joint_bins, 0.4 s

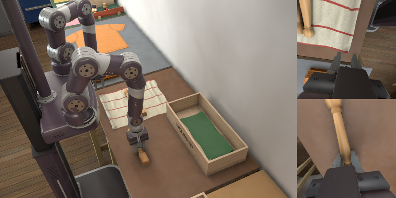R joints 7 26 70 91 -1 -8 -96, 282 -213 821, 0 0 -100, 100 0 0, 29. L joints 30 2 77 107 -2 -6 -118, 212 276 886, 0 0 -100, -100 0 0, 35. Torso joints 804. Base. Camera 67 -1070 1923, 24 71 -66, 93 -37 -6

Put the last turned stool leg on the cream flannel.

107 91 116 158 127 147 149 52 128 128 128 128 128 128 128 94 128 128 128 128
